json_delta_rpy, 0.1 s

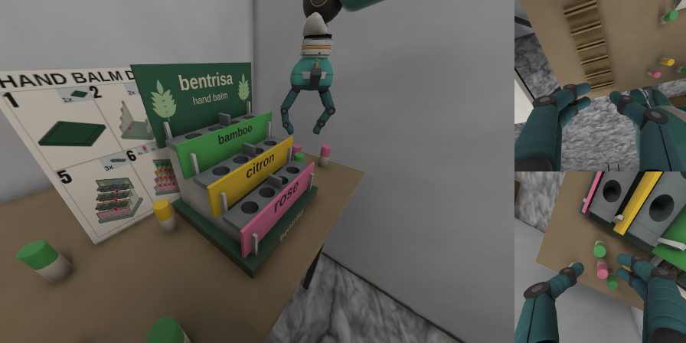R 494 -357 148, 0 1 -100, 60 80 1, 48, tips 0 -33 146, 12 32 147, -12 32 147. L 270 399 341, 0 1 -100, 3 -100 -1, 26, tips 0 22 145, 12 -21 146, -12 -21 147. Base. Head -30 33. Camera 185 -44 292, 72 -42 -55, -50 -87 0

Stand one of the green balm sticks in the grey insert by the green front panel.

{"right": {"position": {"x": -0.2, "y": -0.1, "z": -11.8}, "rotation": {"roll": -0.1, "pitch": 0.1, "yaw": -0.5}}}
